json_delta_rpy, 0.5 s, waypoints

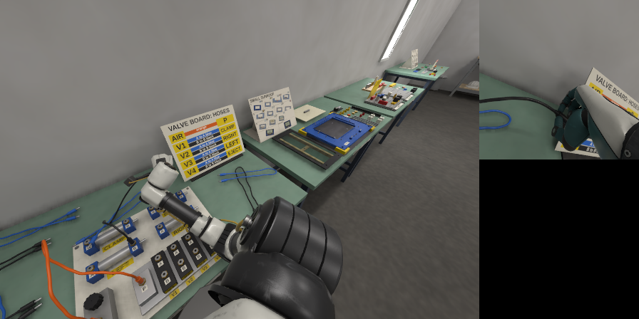R 566 -397 145, 38 -21 -90, 70 -58 43, 1, tips 17 35 105, 19 57 108, 7 45 62, -10 43 56, -22 42 51. Base. Head -64 40. Camera 32 -81 660, 32 -68 -65, -90 -43 1

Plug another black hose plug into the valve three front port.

{"arm": {"position": {"x": -75.4, "y": 12.9, "z": -1.5}, "rotation": {"roll": 22.8, "pitch": -21.1, "yaw": -22.2}, "grip": 0.00, "thumb": {"thumb_x": 3.3, "thumb_y": 19.4, "thumb_z": -11.5}, "index": {"index_x": 4.3, "index_y": -19.9, "index_z": -14.6}, "middle": {"middle_x": 0.0, "middle_y": -0.8, "middle_z": 0.8}, "ring": {"ring_x": -0.2, "ring_y": 0.3, "ring_z": -0.1}, "little": {"little_x": 0.7, "little_y": -0.9, "little_z": 0.6}}, "base": {"forward": 0.4, "left": 0.2, "turn_left": -0.1}}
